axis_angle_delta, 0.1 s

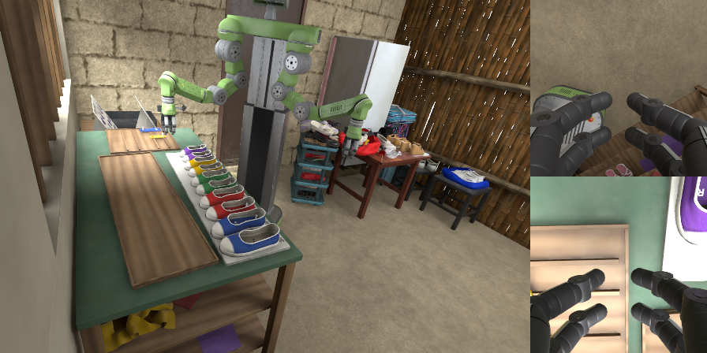R 419 -341 887, 2 0 -100, 63 77 1, 23, tips 19 -20 147, 18 19 147, -18 19 146, -18 -19 146. L 201 564 930, 0 0 -100, 96 27 0, 12, tips 18 15 147, 18 -14 147, -18 -14 147, -18 14 147. Base. Camera 1630 598 1420, -86 -27 -44, -36 92 13

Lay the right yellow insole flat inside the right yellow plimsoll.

right position: -2.6 -5.7 -0.3; rotation: -0.88 -0.47 0.05 1.5; gripper: 2.3; thumb: 0.0 0.1 0.0; index: 0.0 0.0 0.0; middle: 0.0 0.0 0.0; ring: 0.0 0.0 0.0
left position: 0.0 0.0 0.0; rotation: 0.89 -0.46 -0.03 0.1; gripper: 1.3; index: 0.0 0.0 0.0; middle: 0.0 0.0 0.0; ring: 0.0 0.0 0.0
base: 0.0 0.0 0.0
